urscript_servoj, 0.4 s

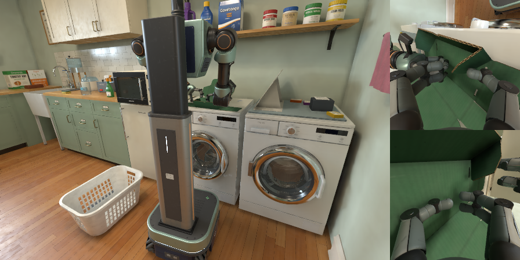R joints 14 -6 88 42 -88 -73, 529 -23 877, 17 74 -65, 13 63 76, 9, tips 0 -12 127, 12 15 131, -12 14 130. L joints 20 -4 88 45 -107 -81, 498 44 912, -8 -73 -68, 9 68 -73, 40, tips 0 29 130, 12 -28 131, -12 -28 131. Torso joints 745. Base. Camera -889 -419 1195, 88 33 -35, 34 -94 -3
servoj([0.2399, -0.1121, 1.5368, 0.7287, -1.5347, -1.2803]) # right
rq_move(236) # right
set_thumb([0.000, -0.012, 0.127]) # right
set_index([0.012, 0.015, 0.131]) # right
set_middle([-0.012, 0.014, 0.130]) # right
servoj([0.3492, -0.0662, 1.5320, 0.7939, -1.8601, -1.4218]) # left
rq_move(175) # left
set_thumb([0.000, 0.029, 0.130]) # left
set_index([0.012, -0.028, 0.131]) # left
set_middle([-0.012, -0.028, 0.131]) # left
set_torso([0.745])
set_base([0.000, 0.000, 0.0000])

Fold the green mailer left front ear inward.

servoj([0.2412, -0.1047, 1.4959, 0.7586, -1.5088, -1.3031]) # right
rq_move(209) # right
set_thumb([0.000, -0.025, 0.133]) # right
set_middle([-0.012, 0.015, 0.130]) # right
servoj([0.3050, -0.0739, 1.5251, 0.8808, -1.8520, -1.6133]) # left
rq_move(177) # left
set_thumb([0.000, 0.028, 0.129]) # left
set_index([0.012, -0.027, 0.130]) # left
set_base([0.000, 0.000, -0.0001])
